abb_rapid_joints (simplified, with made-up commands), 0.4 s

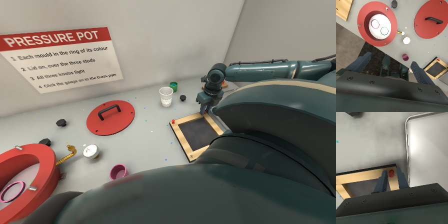R joints 77 106 -95 123 83 -74 35, 267 -464 31, 0 -1 -100, -29 -96 1, 26. L joints 134 34 -103 99 -52 98 -117, 395 133 338, 0 0 -100, 0 -100 0, 110. Torso joints 386. Base. Head -42 47. Camera 88 -53 464, 51 -46 -73, -67 -74 0
T_ROB_R: MoveAbsJ [77.2,105.7,-94.7,123.0,83.0,-73.8,34.8], v10, fine, tool0;
T_ROB_R: g_MoveTo 25.8;
T_ROB_L: MoveAbsJ [134.3,34.4,-103.2,98.7,-52.5,97.5,-117.5], v10, fine, tool0;
T_ROB_L: g_MoveTo 110.0;
Set_torso [386.5];
Set_base [0.0,0.0,0.0];
Set_head [-41.9,47.1];

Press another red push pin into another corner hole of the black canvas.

T_ROB_R: MoveAbsJ [78.7,107.0,-90.2,123.7,86.1,-78.9,33.8], v80, fine, tool0;
T_ROB_L: MoveAbsJ [134.3,34.5,-103.2,98.7,-52.5,97.5,-117.5], v10, fine, tool0;
Set_base [-0.2,0.1,0.0];
